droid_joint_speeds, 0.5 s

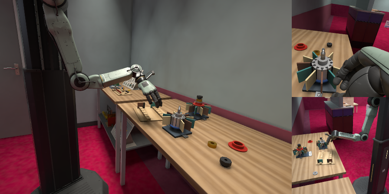R joints -68 8 99 -48 -90 105, 429 415 128, 35 33 -88, 80 -59 9, 15, tips 19 39 148, 31 73 150, 9 73 150, -14 49 79. Torso joints 768. Base. Camera 923 -235 372, -66 71 -24, 73 69 6

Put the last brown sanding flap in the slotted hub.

[-0.51, 0.03, -0.13, -0.13, -0.25, 0.32, 0.87, 0.000, 0.000, 0.000, 0.000, 0.000, 0.000, 0.000, 0.000, 0.000, 0.000, 0.000, 0.000, 0.000, 0.000, 0.000, 0.000]
